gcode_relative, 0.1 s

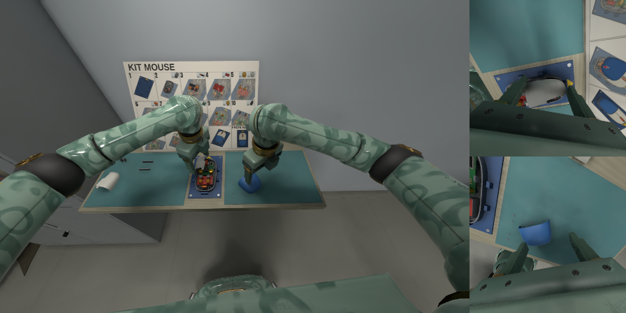R 438 -117 57, 0 0 -100, 52 -85 1, 82. L 517 81 45, 0 0 -100, 87 -49 0, 78. Base. Head -6 51. Camera 166 -8 487, 63 -7 -77, -11 -99 0

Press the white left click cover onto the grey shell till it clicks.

T2 G91 G1 X-0.3 Y-0.5 Z0.2 A0.0 B0.0 C0.0 S72.4
